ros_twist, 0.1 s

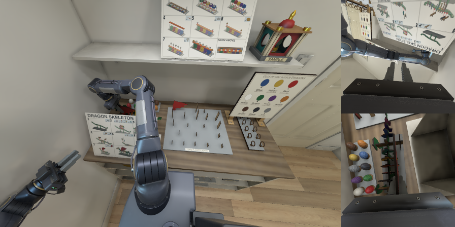R 357 -592 160, -35 -2 -94, 11 99 -6, 4. L 398 -231 271, -56 -82 14, 82 -57 -8, 18. Base. Head -86 49. Camera -21 -80 760, 5 -65 -76, -100 -7 0

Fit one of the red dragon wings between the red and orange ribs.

right_twist: {linear: {x: 0.000, y: -0.006, z: -0.004}, angular: {x: 0.13, y: -0.03, z: 0.00}}
right_gripper: {position: 0.000}
left_twist: {linear: {x: 0.000, y: 0.000, z: 0.000}, angular: {x: 0.00, y: 0.00, z: 0.00}}
left_gripper: {position: 0.018}
cmd_vel: {linear: {x: 0.000, y: 0.000}, angular: {z: 0.00}}
head: {pan: 0.00, tilt: 0.00}
